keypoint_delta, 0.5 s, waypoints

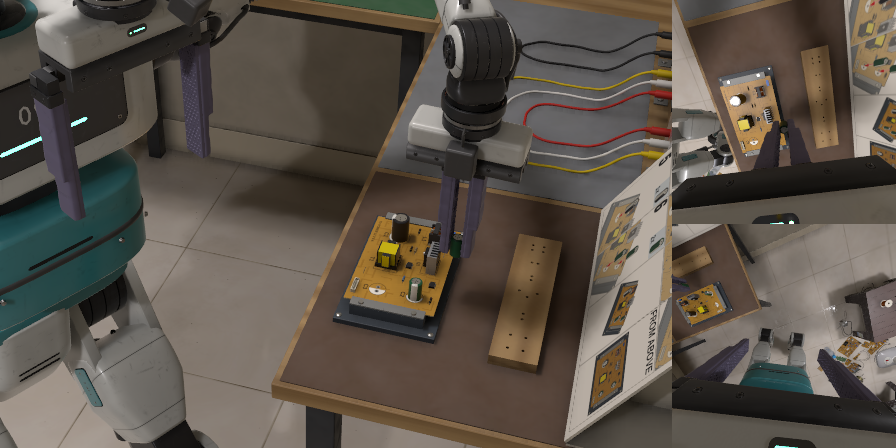R -169 560 775, 0 100 0, -71 0 -70, 128. L 158 792 961, 0 100 0, 94 0 -35, 14. Base. Camera 877, 1 62 78, 100 -2 0

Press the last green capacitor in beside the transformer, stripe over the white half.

R500500500 L439500489473501492528501507 B500500500
